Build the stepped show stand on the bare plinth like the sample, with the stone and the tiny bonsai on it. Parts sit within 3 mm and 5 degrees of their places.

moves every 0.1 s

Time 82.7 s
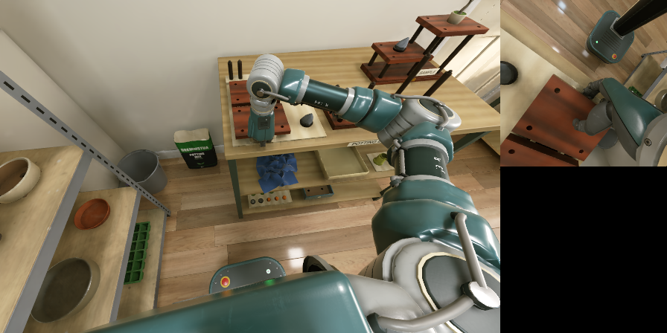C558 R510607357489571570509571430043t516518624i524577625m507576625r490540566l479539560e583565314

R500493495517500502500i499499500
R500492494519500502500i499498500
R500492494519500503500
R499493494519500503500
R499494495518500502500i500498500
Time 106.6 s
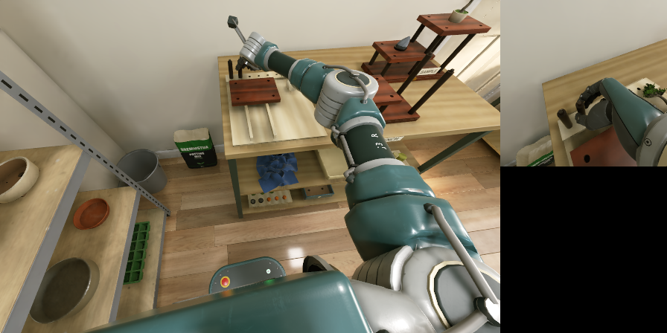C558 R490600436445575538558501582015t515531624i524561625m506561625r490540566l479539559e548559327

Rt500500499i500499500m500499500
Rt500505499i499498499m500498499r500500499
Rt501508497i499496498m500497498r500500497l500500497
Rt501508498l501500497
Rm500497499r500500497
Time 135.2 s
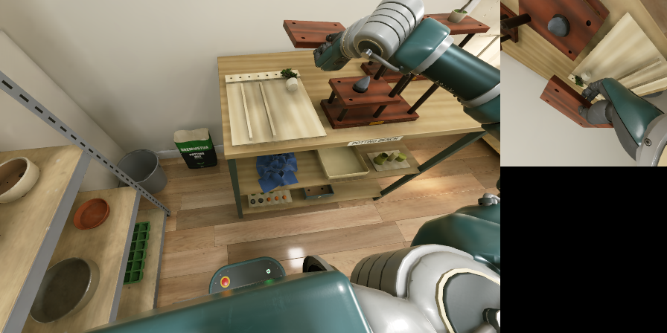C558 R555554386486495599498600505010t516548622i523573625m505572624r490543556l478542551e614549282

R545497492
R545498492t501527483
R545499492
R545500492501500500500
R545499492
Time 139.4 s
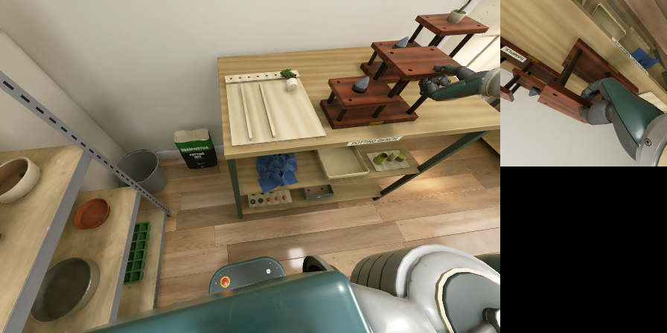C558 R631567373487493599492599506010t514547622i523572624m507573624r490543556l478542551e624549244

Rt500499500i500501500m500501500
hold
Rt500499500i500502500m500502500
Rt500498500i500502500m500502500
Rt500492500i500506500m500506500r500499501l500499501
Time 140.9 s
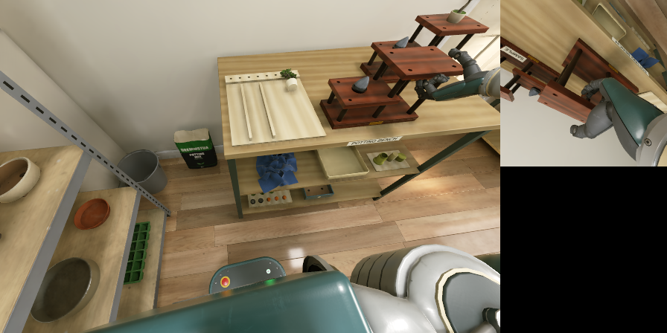C558 R631567373487492599492599507071t515505624i524591626m507592626r490540565l478539559e624549244

hold
R498499497
R500499489
R501499479
R498497471498498498500
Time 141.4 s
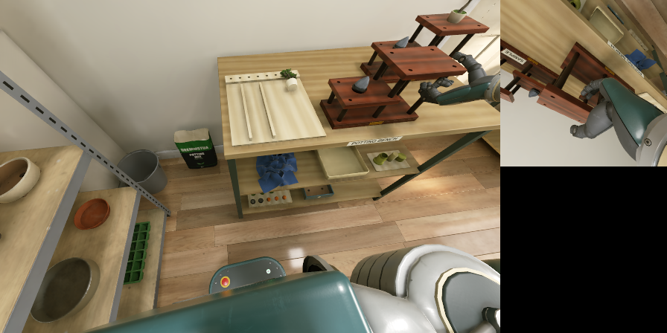C558 R631567368487493599492599506069t515505624i524589626m507589626r490540566l478539560e624549240

R493495468496495496500
R486492468493492494500
R479491471490489491500e499503486
R474492478489488490500e499504496
R472494485490487490500
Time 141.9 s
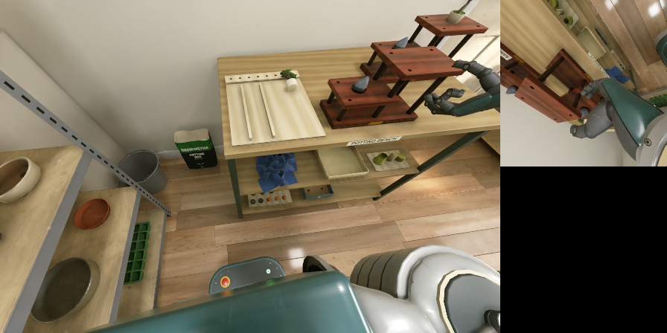C558 R621565353470511595507599491069t515505624i524589626m507589626r490540566l478539560e623549230

R468497493489487490500
R465498499489488489500
R463499503489488490500
R464500504489488490500
R463500505489488490500
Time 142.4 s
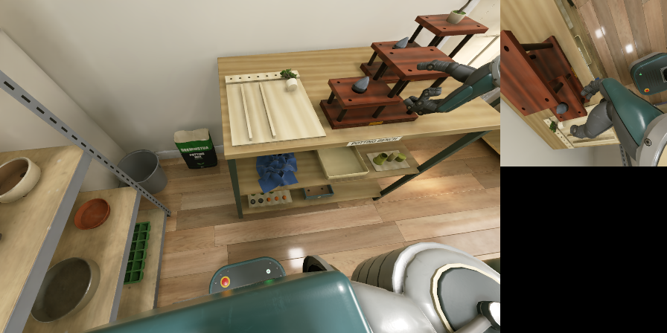C558 R603566353454536581529592476069t515505624i524589626m507589626r490540566l478539560e624546240

R463500505490488490500
R463500505490487490500
R463500505489487490500
R462500505489488490500
R462500505490488489500
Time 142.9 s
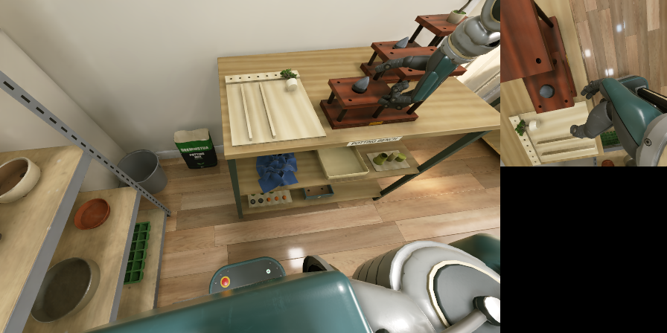C558 R583567355447559561552579468069t515505624i524589626m507589626r490540566l478539560e622547260

R463500505490488489500
R465501506489488490500
R467503507489488490500
R470504509490488490500
R472505510490488490500
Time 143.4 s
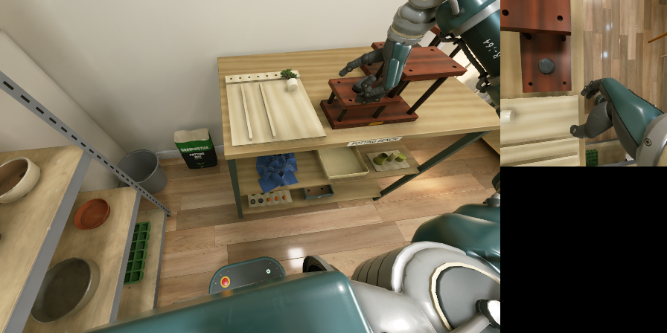C558 R566569358450579535573561469069t515505624i524589626m507589626r490540566l478539560e613549285

R474506511489488490500
R475507511489488489500
R477507512490488489500e478467524
R479507513490488489500e475470524
R481508514490488490500e472475524
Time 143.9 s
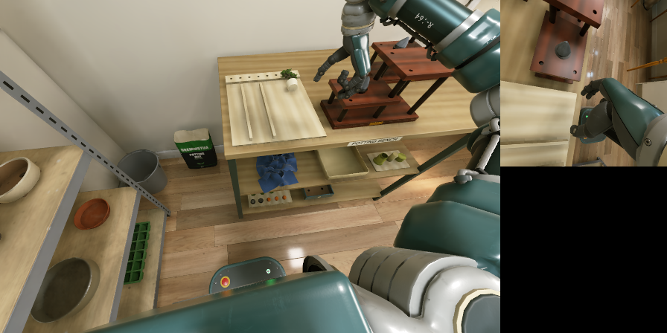C558 R555574364461592508589539477069t515505624i524589626m507589626r490540566l478539560e600539302

R482510514489488490500e469479524
R483510515490488489500e466480523
R484511515490488489500e463483523
R485512516490488490500e460485522
R486512516490488490500e456486522
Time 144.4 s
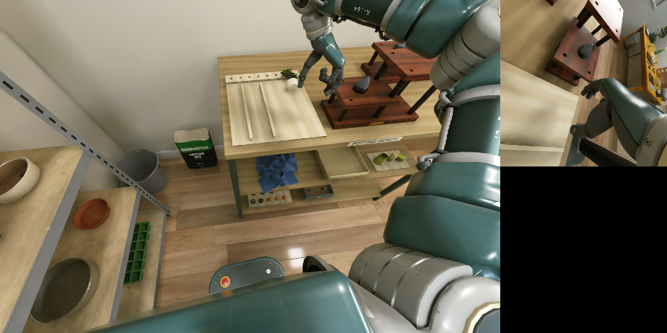C558 R547581372480596482598519492069t515505624i524589626m507589626r490540566l478539560e581528314

R486512517490488489500e453490520
R487512517490488490500e452496519
R488512516491489490500e455505517
R491509512493491492500e464508513
R493507508495494494500e474510509
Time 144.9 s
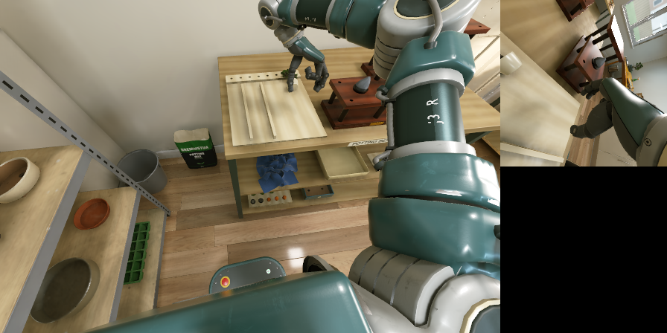C558 R543587379502593464599502510069t515505624i524589626m507589626r490540566l478539560e559527322

R496503503498497497500
hold
hold
R499499499500500500500
hold
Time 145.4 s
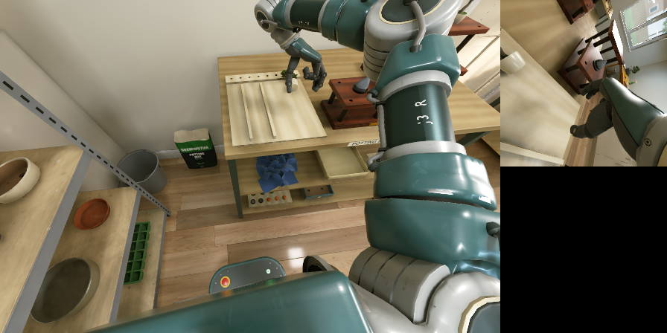C558 R542588380504593463599501512069t515505624i524589626m507589626r490540566l478539560e555528324

B503499500
B510497500
R500500499 B520494500
B531492500
B539489499
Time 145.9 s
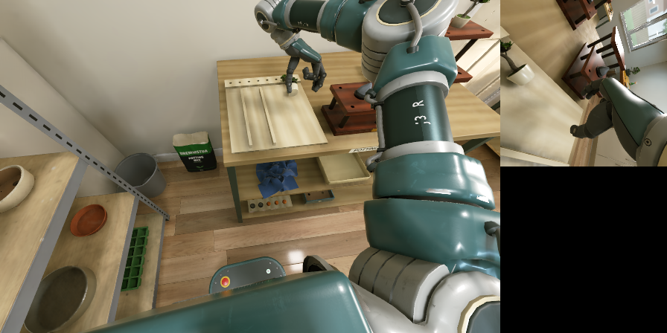C558 R542588381504593463599501512069t515505624i524589626m507589626r490540566l478539560e555529322

B544488499
B545488499
B543488500
B538489500
B531491500
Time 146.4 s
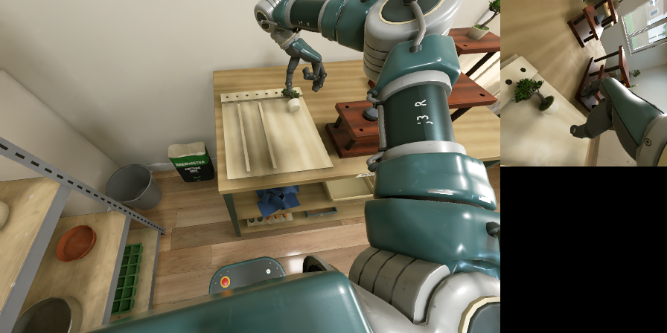C558 R542588380504593463599500512069t515505624i524589626m507589626r490540566l478539560e555528321

B522494499
B512497499
hold
hold
hold
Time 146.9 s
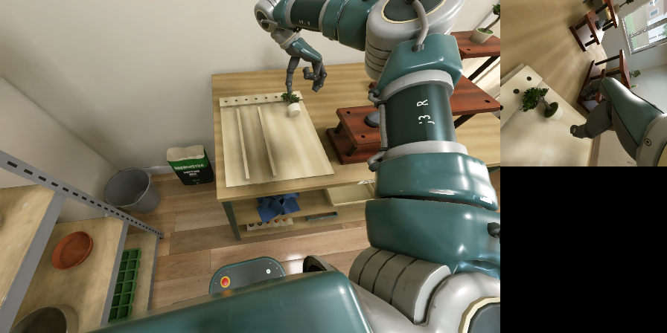C558 R542587380504593463599500512069t515505624i524589626m507589626r490540566l478539560e556528324

hold
hold
hold
hold
hold
R498507499498500500500
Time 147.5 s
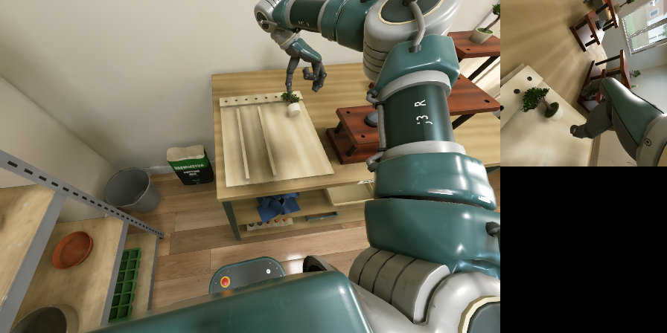C558 R542588380504593463599500512069t515505624i524589626m507589626r490540566l478539560e555529324

R497516501495500500500
R496522502493499500500
R496523502493499500500
R496523501494499500500
R496522501494499500500
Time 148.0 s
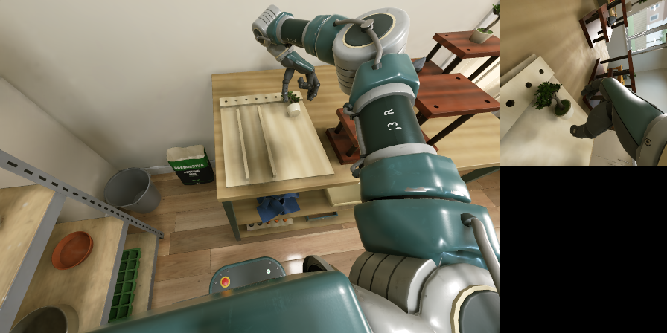C558 R540599381504588452599502513069t515505624i524589626m507589626r490540566l478539560e547538326

R497521500496500500500
R498520499498500499500
R499517499
R500514499500500500500
R500508498
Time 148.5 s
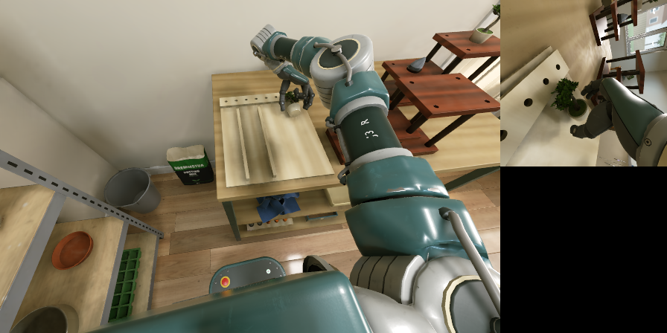C558 R540609382505586448599502513069t515505624i524589626m507589626r490540566l478539560e542546328

R499502498
hold
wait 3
R500500497
hold
R500499497
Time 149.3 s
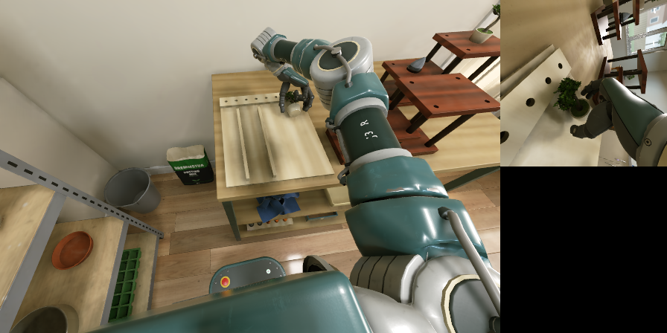C558 R540610382505586448599502513069t515505624i524589626m507589626r490540566l478539560e542546328

hold
hold
Rt500503500i500499500m500497500
Rt500505500i500496500m500495500
Rt500505500m500495500
Rt500505500i500496500m500495500
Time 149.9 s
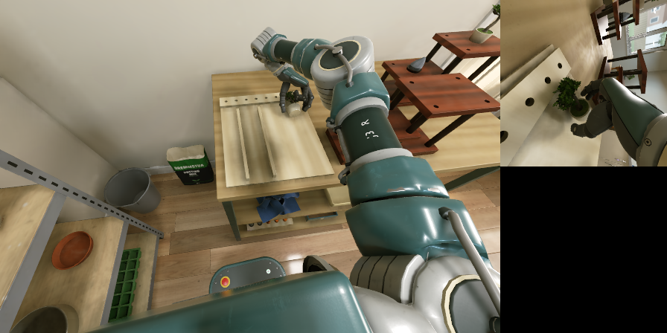C558 R540610381505586448599502513061t515509624i524586626m506585626r490540566l478539560e543546328

Rt500505500i500496500m500495500
Ri500496500m500495500
Rt500504500i500496500m500495500
Rt500504500i500495500m500494500
Rt500504500i500495500m500494500
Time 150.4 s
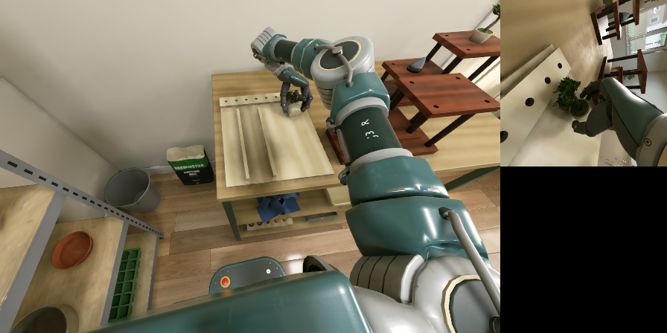C558 R540610381505586448599502513049t515515624i524580626m506577626r490540566l478539560e543546328

Rt500504500i500495500m500494500
Rt500504500i500494500m500494500
Rt500499500i500494500m500499500
Ri500494500
Rt500506499i500498499m500496498
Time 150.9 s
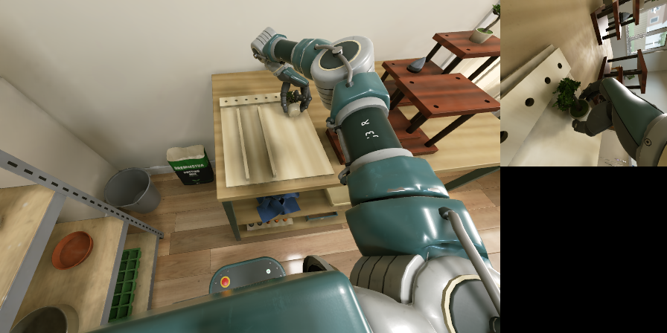C558 R540610381505586448599502513043t515515624i524573626m506572626r490540566l478539560e543546328

Rt501515498i500496499m500493498r500500497l500500498
Rt501521496i499494498m500491497l501500497
Rt501519497r500500497
Ri499492499m499490498r500500497l501501497
Rr500500497
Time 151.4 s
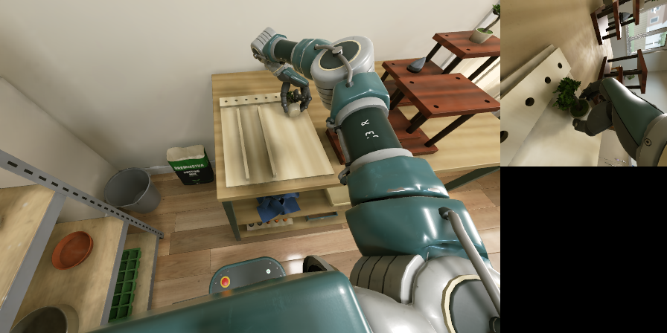C558 R540610381505586448599502513039t515518624i524574625m507571625r490540562l479540556e543546328

Rl500500498
Rr500500497l500500498
hold
hold
Ri499492498m500491497r500501498l500501498
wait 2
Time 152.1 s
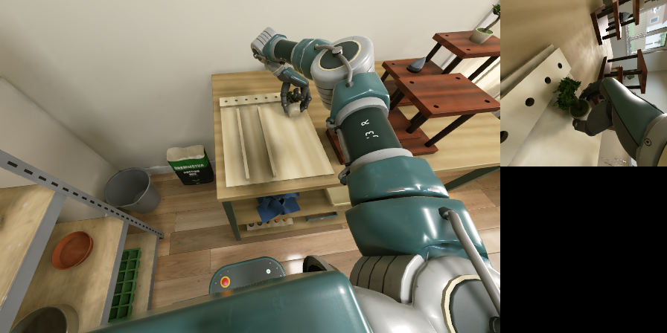C558 R540610381505586448599502513039t515518624i523573625m506571626r490541557l479541552e543546327

Rr499501499l500501499
hold
hold
Rr500502499
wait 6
R500498497
R501493492
R501486486
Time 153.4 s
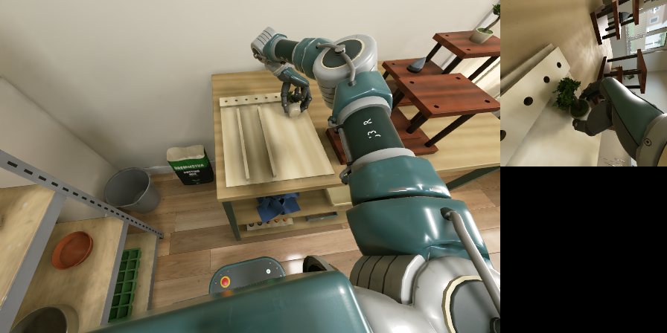C558 R540609380505586448599502513039t515518624i523573625m506571625r490543556l478542551e545545327

R502482482502500500500
R502482482504500500500
R502486485510500501500
R502490489515500502500
R502493491517500503500
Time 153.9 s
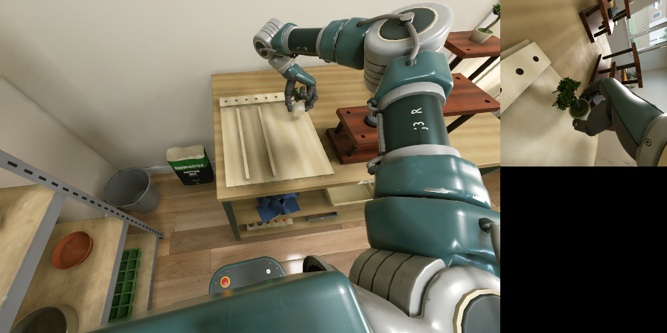C558 R541602373504592461599502513039t515518624i523573625m506571625r490543556l478542551e561534323

R501494492518501503500
R500495493518501503500
R500496494518500502500
R501497494518500502500
R501497493518501503500e521493488
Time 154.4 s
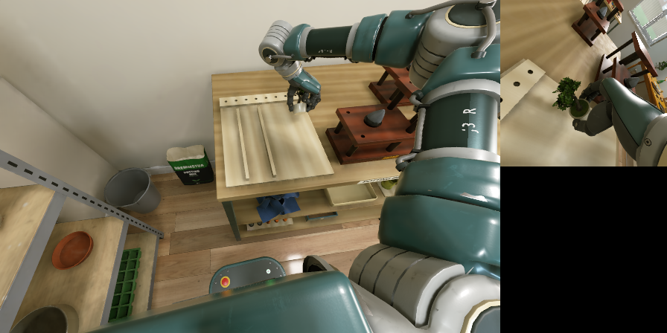C558 R542600372499600493599502513039t515518624i523573625m506571625r490543556l478542551e575529317

R501497493518501503500
R500497494518500502500
R500498494517500502500
R500498495518500502500
R501499494518500502500
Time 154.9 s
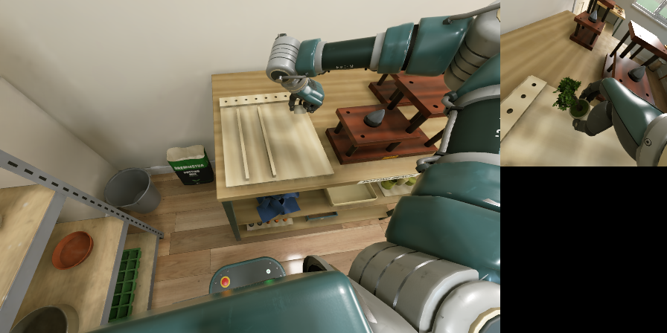C558 R542599370495596526599502513039t515518624i523573625m506571625r490543556l478542551e584527312

R500499494518500503500
R501499495518501503500
R501499495518501502500
R500500495518500502500
R500500495518500502500
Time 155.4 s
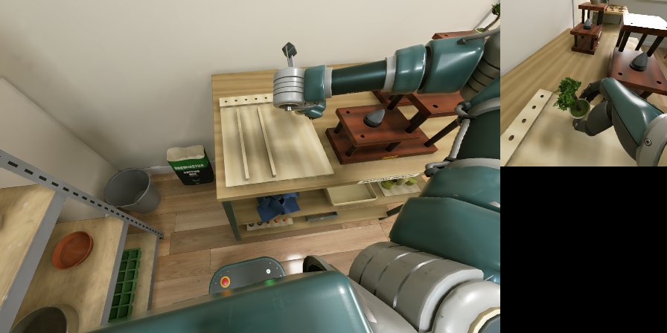C558 R543598369491582556599502513039t515518624i523573625m506571625r490543556l478542551e590530308

R500500495518500502500
R500499495517500502500e503506499
R499499495515500502500e502505500
R499499496511500502500e501505500
R500500497506500501500
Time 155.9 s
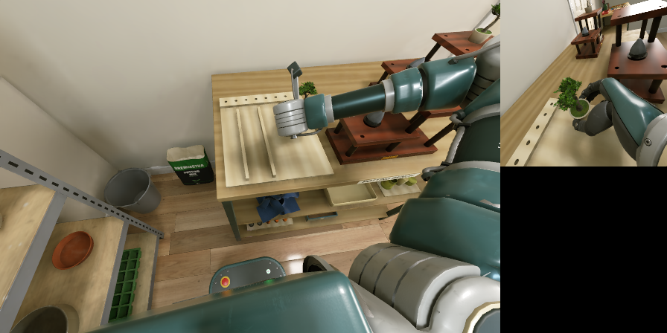C558 R543598368488563577599503513039t515518624i523573625m506571625r490543556l478542551e592533308

hold
R499499499
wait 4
R499499500
hold
hold
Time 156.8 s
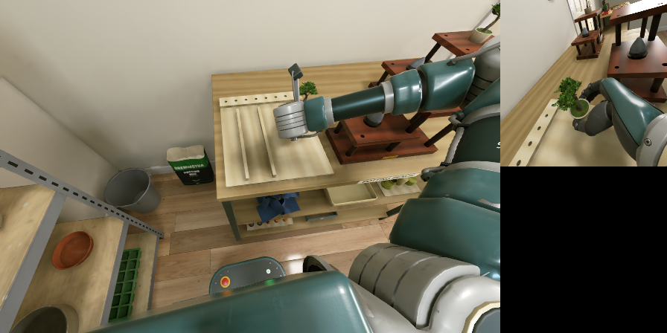C558 R543597369488562578599503513039t515518624i523573625m506571625r490543556l478542551e592533308

hold
R501489496500501500500
R504478494500502500500
R506466492500503500500t500518497i500493499m500491497
R507460491500504500500
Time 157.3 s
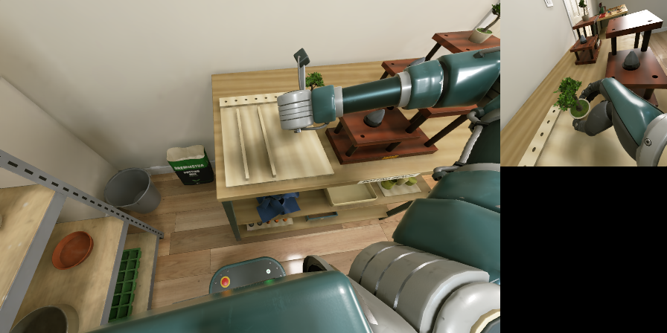C558 R545587366491562578599503510039t515518624i524573625m506571625r490543556l478542551e594531305

R508456490500504500500
R511456489500504499500e514485481
R515458489500504499500
R520460489500505500500
R526463489500506500500
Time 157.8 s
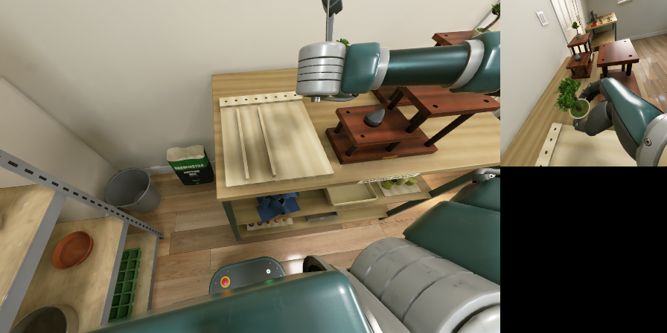C558 R554565361497562578600503502039t515518624i524573625m506571625r490543556l478542551e602524295

R532467489500506500500
R537473489500506500500
R541479489500506499500
R544485490500507499500
R545489491500507500500
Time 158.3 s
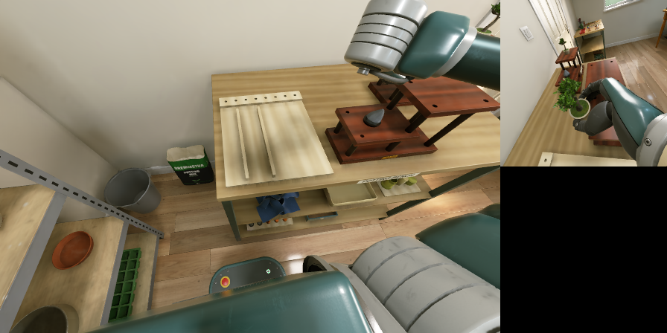C558 R576554356506563578600502491039t515518624i524573625m506571625r490543556l478542551e614531280

R546491491500506500500
R547492491500506499500t502518497
R546494491500506499500
R544497492500505500500
R543500493500504500500
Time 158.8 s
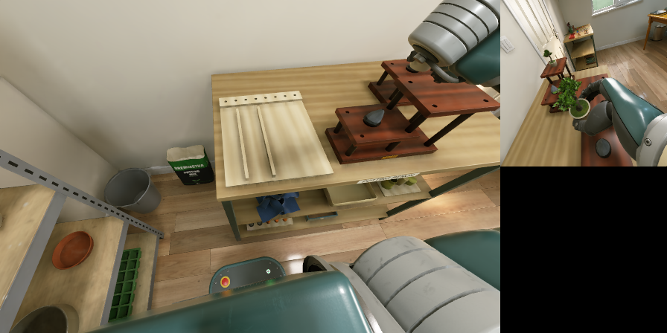C558 R601551353513563576598503482039t515518624i524573625m506571625r490543556l478542551e621547266

R542503494500504499500
R540506495500504499500
R538508495500503500500
R535510496500503500500
R530514496e500520484
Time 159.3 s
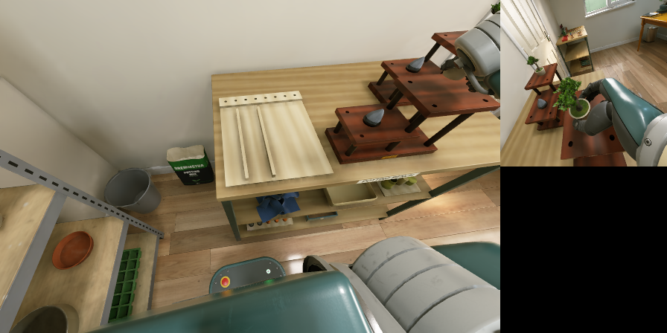C558 R622556351517564575597502476039t515518624i524573625m506571625r490543556l478542551e623559256

R518516497e499515488
R507516498e500507489
R500510499
hold
hold
hold
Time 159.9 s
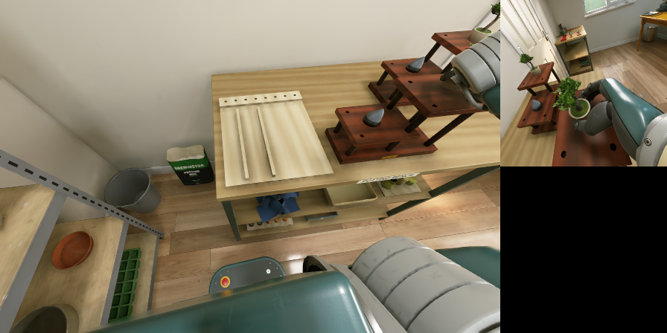C558 R625561350518563575597502476039t515518624i524573625m506571625r490543556l478542551e623562251

R499502498
R499505497
R499506497
R499505497
R499504498
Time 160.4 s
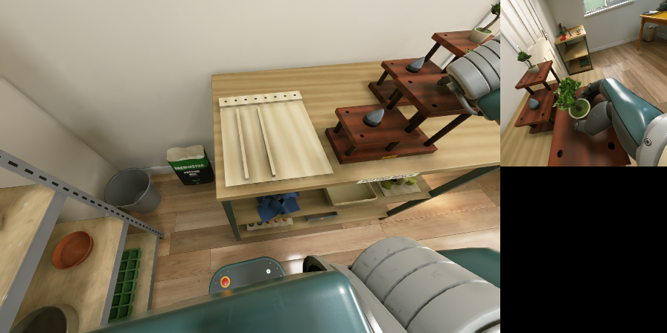C558 R625564350518563575597502476039t515518624i524573625m506571625r490543556l478542551e623563250

R499504499
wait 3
Rt501514497i499494499m500492497
Rt500505499i500498499m500497499
Rt500499500i500501500m500501500
Rt500499500i500502500
Rt500498500i500502500m500502500
Rt500498500i500503500m500503500
Rt500495500i500505500m500508500r500499501l500499501
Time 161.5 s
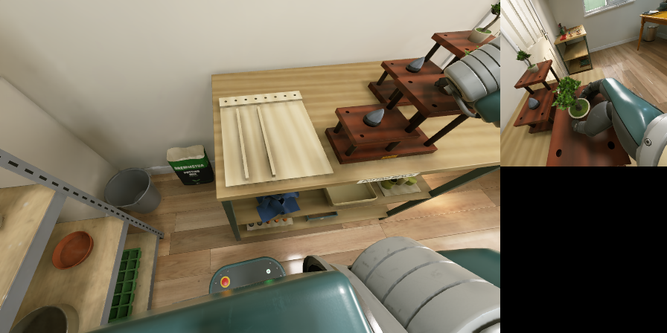C558 R625565350518563575597502476045t516515624i524577625m507573625r490543556l478542551e623563250

Rt499491500i500510500m499516500r500499502l500500503
Rt499490500i500511500m499521500r500498506l500499504
Rt499493500m499519499r500499504l501497504
Rm499513499r500497504l501498505
Rr500499505
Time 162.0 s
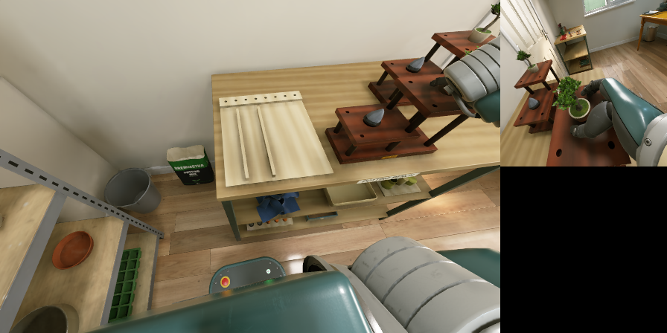C558 R625565350518563575597502476072t515505624i524588625m507596624r490540562l479539557e623563250

R499499498m499502500
R497494492m499500501l500500502
R496488486m499498501
R494483481m500494501r500500501
R493481477m501493500
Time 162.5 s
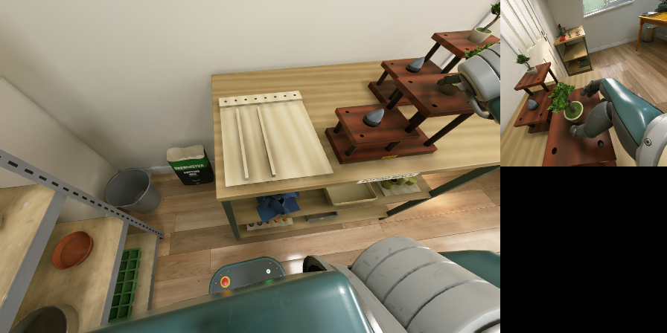C558 R624560344518563575597502476071t515505624i524588625m506594625r490540566l478539560e623565248

R492479474m501494500e500501489
R492478471e500497487
R492478470e500495487
R492480471e500494486
R493484477e500495489
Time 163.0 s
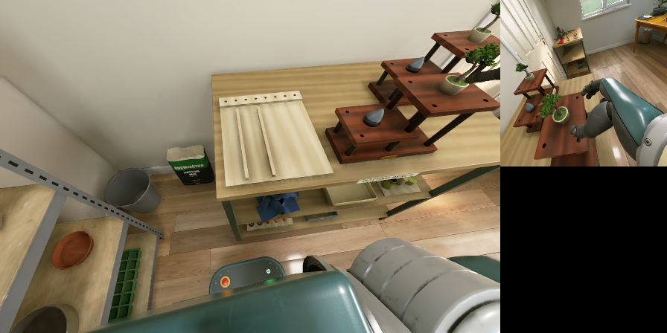C558 R620549329518563575597501476069t515505624i524588625m506589625r490540566l478539560e623564242

R495488484e500495491
R497494492e500496493
R498498497e499499498
Re499500499
hold
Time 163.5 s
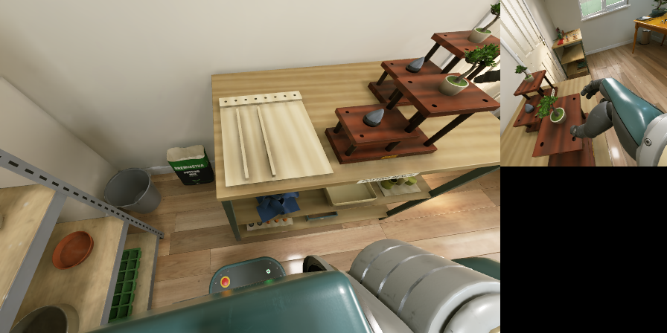C558 R619547326518563575597501476069t515505624i524588625m506589625r490540566l478539560e623562239

hold
R501505507
R503510516e501492499
R504514522e501489502
R503515523
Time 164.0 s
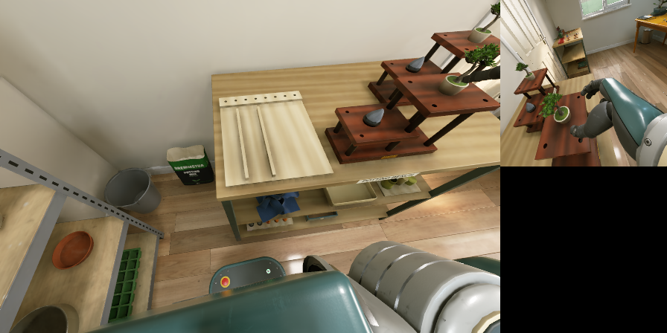C558 R621552333518564575597501476069t515505624i524588625m506589625r490540566l478539560e623559240

R503515524
R504515523
R504515521
R504513518
R502512515
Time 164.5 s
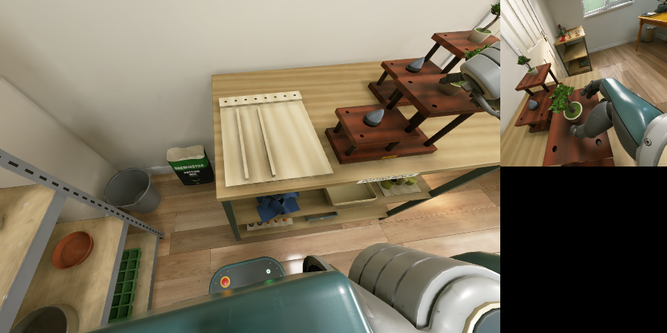C558 R623560345518564575597502475069t515505624i524588625m506589625r490540566l478539560e624556245

R502510513
R502510511
R502509510
R501505505
R500501501
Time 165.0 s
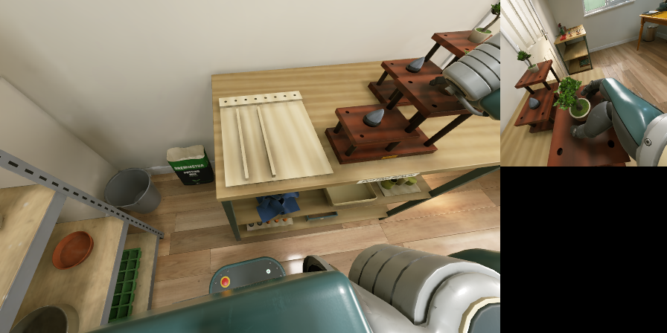C558 R625564350518563575597502475069t515505624i524588625m506589625r490540566l478539560e624554248

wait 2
Rt500505500i499495500m500495500
R499498499
Ri500495500m500495500
Rt500504500i500495500m500495500
Rt500504500i500495500m500495500
